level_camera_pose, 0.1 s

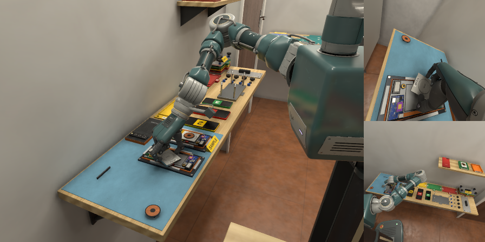R -43 497 672, -1 100 1, -80 0 -60, 32, tips 15 15 111, 16 78 111, 7 45 63, -10 43 56, -22 41 51. Base. Camera 1325, 0 48 88, 100 0 0
R489624418499600501420500440032t500500500i500500500m500500500r500500500l500500500 B500500500

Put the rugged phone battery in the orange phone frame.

R492624421499600500438500421016t499508498i501493498
